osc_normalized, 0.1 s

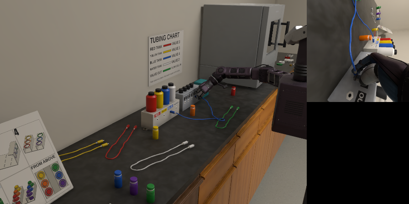R 624 -314 53, 64 -6 -77, -1 100 -8, 3, tips 9 32 103, 22 45 106, 7 51 106, -8 34 48, -18 34 44. Base. Camera -93 1265 653, 52 -78 -35, -83 -56 1

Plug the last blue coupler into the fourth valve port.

[0.000, 0.009, -0.003, 0.000, 0.000, 0.000, 1.00, 0.000, 0.000, 0.000, 0.000, 0.000, 0.000, 0.000, 0.000, 0.000, 0.000, 0.000, 0.000, 0.000, 0.000, 0.000, 0.000, 0.000, 0.000]
